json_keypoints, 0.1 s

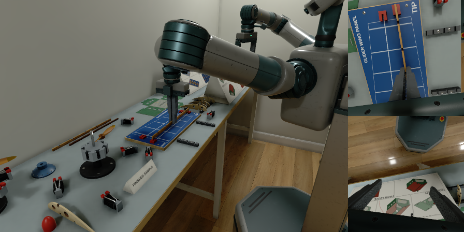R 443 -100 189, 0 0 -100, 0 100 0, 128. L 416 444 38, 0 0 -100, -94 -34 0, 4. Base. Camera -238 1002 433, 69 -60 -40, -66 -75 -2
{"right": {"points": [443.0, -99.4, 308.8, 442.6, -173.6, 188.9, 442.6, -25.6, 188.7]}, "left": {"points": [415.2, 444.2, 158.1, 404.5, 440.1, 38.0, 426.8, 448.2, 38.1]}, "base": [0.0, 0.0, 0.000]}

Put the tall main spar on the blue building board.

{"right": {"points": [442.9, -99.2, 308.8, 442.6, -173.5, 189.0, 442.6, -25.5, 188.6]}, "left": {"points": [415.3, 444.1, 153.2, 406.2, 440.6, 33.2, 425.1, 447.3, 33.3]}}
